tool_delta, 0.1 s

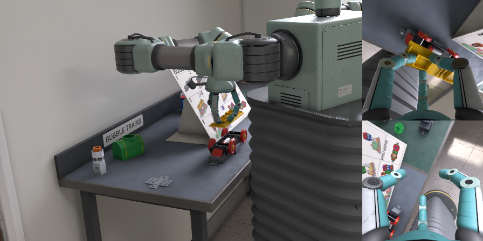R 372 367 1746, -18 89 43, 77 40 -50, 74, tips 0 -45 147, 39 22 147, -39 22 146. L 97 437 1433, -1 100 1, -54 -1 84, 31, tips 0 24 146, 20 -11 145, -21 -12 146. Base. Camera 566, -2 29 96, 100 7 0

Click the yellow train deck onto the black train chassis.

R500500500500500500501t500500500i500500500m500500500 L500500523490506500485t500486495i486509494m516512492 B500500500
